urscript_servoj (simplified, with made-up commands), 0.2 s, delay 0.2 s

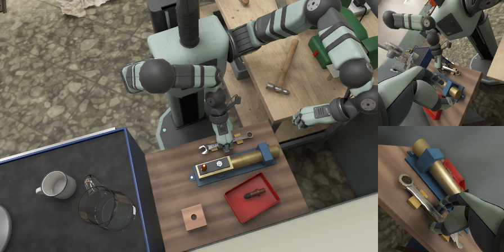R joints 142 -5 71 129 69 -2 46, 368 9 17, 0 -1 -100, 100 -10 0, 29, tips 12 18 105, 20 60 105, 5 60 106, -8 34 55. L joints 150 28 28 77 34 -92 -133, 457 220 191, -1 0 -100, 42 91 -1, 22, tips 12 -15 104, 13 -63 106, 5 -37 62, -8 -34 55. Torso joints 639. Base. Camera 664 -186 937, -40 9 -91, 35 93 -6
right: servoj([2.4705, -0.0945, 1.2470, 2.2588, 1.1963, -0.0263, 0.8073])
right: rq_move(163)
right: set_thumb([0.012, 0.018, 0.105])
right: set_index([0.020, 0.060, 0.105])
right: set_middle([0.005, 0.060, 0.106])
right: set_ring([-0.008, 0.034, 0.055])
left: servoj([2.6215, 0.4804, 0.4811, 1.3463, 0.6017, -1.5992, -2.3217])
left: rq_move(185)
left: set_thumb([0.012, -0.015, 0.104])
left: set_index([0.013, -0.063, 0.106])
left: set_middle([0.005, -0.037, 0.062])
left: set_ring([-0.008, -0.034, 0.055])
set_torso([0.639])
set_base([0.000, 0.000, 0.0000])

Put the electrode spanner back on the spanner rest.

right: servoj([2.5829, 0.0119, 1.3442, 2.2047, 1.2362, -0.2022, 0.6737])
right: rq_move(161)
left: set_middle([0.005, -0.036, 0.062])
